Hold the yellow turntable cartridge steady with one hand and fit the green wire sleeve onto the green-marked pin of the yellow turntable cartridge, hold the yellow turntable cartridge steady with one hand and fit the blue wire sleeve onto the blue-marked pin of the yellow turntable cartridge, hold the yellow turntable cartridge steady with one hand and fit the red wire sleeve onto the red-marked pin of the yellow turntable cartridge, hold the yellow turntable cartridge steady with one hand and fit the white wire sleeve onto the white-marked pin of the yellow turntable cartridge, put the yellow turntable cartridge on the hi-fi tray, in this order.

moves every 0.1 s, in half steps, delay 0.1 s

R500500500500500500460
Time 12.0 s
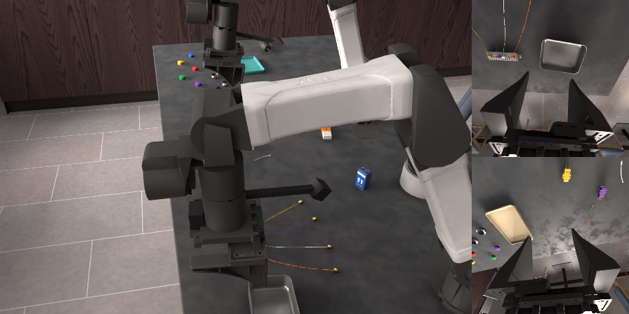C534 R502622509502600500506499400075 L511626362501600501506501400075

R509504493500504500460
R524510483500510498473
R544520473501520494500
R557524463501528492500
R568530456501532490500
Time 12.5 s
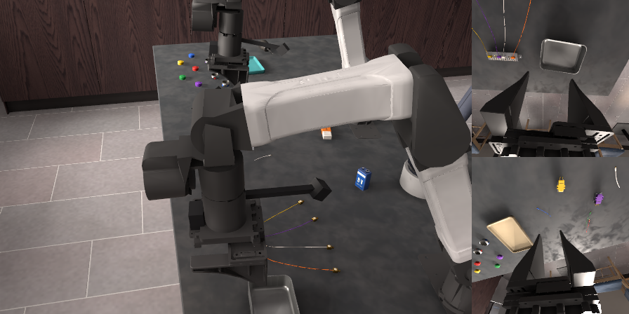C534 R508626506505600500497500400034 L511626362501600501506501400075

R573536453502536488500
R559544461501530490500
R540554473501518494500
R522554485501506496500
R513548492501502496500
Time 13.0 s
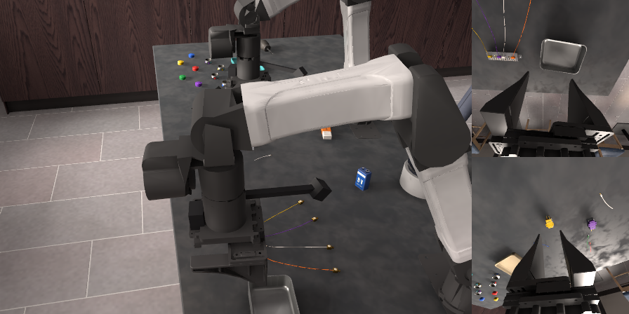C534 R521637498513599499475503403034 L511626362501600501506501400075

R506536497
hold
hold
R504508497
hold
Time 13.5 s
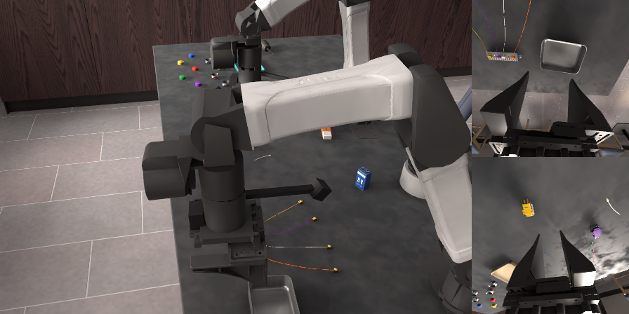C534 R521642498513599500475503403034 L511626362501600501506501400075

R508506499
R519500507498506498500
R532492514498510500500
R544484522498514502500
R543484524498514502500
